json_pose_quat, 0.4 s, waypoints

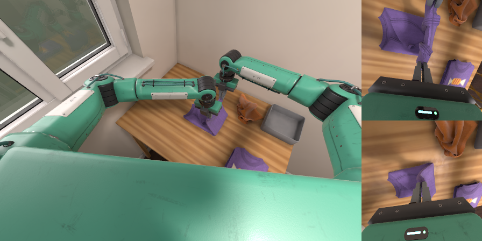R 637 -164 165, -10 -7 -99, -45 -89 11, 5. L 508 -97 165, 6 -23 -97, -45 -87 18, 4. Base. Head 6 60. Camera 123 6 764, 49 5 -87, 10 -99 0
{"right": {"position": [0.637, -0.164, 0.165], "rotation": [0.046, 0.970, -0.235, -0.040], "gripper": 0.005}, "left": {"position": [0.508, -0.097, 0.165], "rotation": [0.106, 0.966, -0.227, 0.057], "gripper": 0.004}, "base": [0.000, 0.000, 0.000], "head": [0.103, 1.046]}

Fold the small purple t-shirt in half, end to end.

{"right": {"position": [0.662, -0.121, 0.135], "rotation": [0.047, 0.970, -0.235, -0.039], "gripper": 0.006}, "left": {"position": [0.534, -0.054, 0.135], "rotation": [0.129, 0.964, -0.225, 0.053], "gripper": 0.006}}
